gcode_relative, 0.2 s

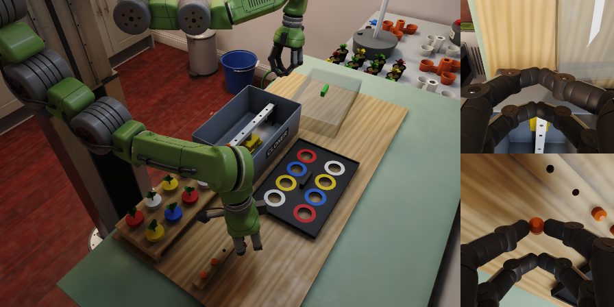R 636 -118 80, 12 10 -99, -65 76 0, 11, tips 18 -14 146, 18 13 146, -18 6 146, -18 -6 146. L 416 422 161, 0 -21 -98, 100 0 0, 0, tips 18 6 141, 18 -3 143, -18 -5 142, -18 4 142. Base. Camera 857 -464 774, -43 56 -71, 82 58 -3

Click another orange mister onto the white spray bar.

T1 G91 G1 X-5.4 Y1.2 Z0.3 A-1.3 B1.3 C8.0 S0.0
T2 M100 (thumb) 0.0 13.1 7.4
T2 M100 (index) 0.0 -17.3 13.7
T2 M100 (middle) 0.0 -17.2 12.7
T2 M100 (ring) 0.0 16.7 13.2
